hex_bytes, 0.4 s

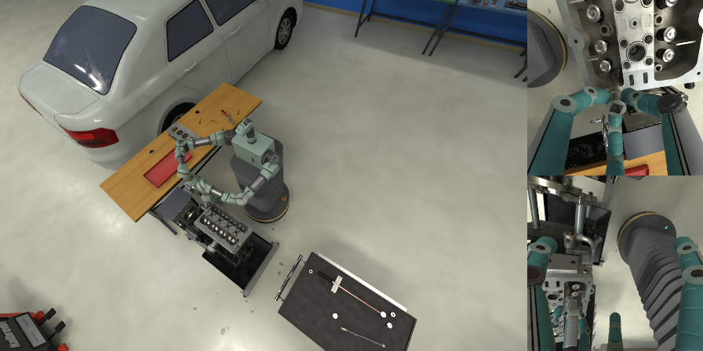R -630 1490 778, 14 99 5, 75 -14 65, 142, tips 0 -82 146, 71 41 147, -71 41 147. L -545 1536 645, -8 98 -16, -24 -17 -95, 17, tips 0 17 146, 13 -8 145, -14 -8 145. Base. Camera 2515, -7 87 49, 100 9 0

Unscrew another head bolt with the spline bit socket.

8008008008008008000008008008008008008008008008007FC7F9876800800800FBF800800800800800800800800800800800800
